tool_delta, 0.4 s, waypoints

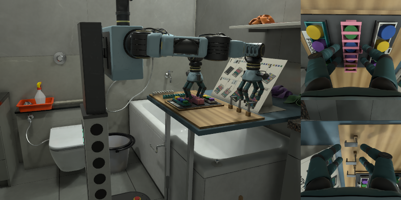R 474 282 1106, 0 100 0, -94 0 -34, 44, tips 19 -30 131, 19 30 131, -19 30 131, -19 -30 131. L 244 318 1297, 0 100 -1, 94 0 34, 49, tips 18 32 131, 19 -33 131, -19 -33 131, -19 32 130. Base. Camera 380, 0 26 97, 100 0 0

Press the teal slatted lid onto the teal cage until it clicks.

R500500500500500499499t500500500i500500500m500500500r500500500 L544489478500501548499t500501500i500501499m500501499r500500500 B500500500
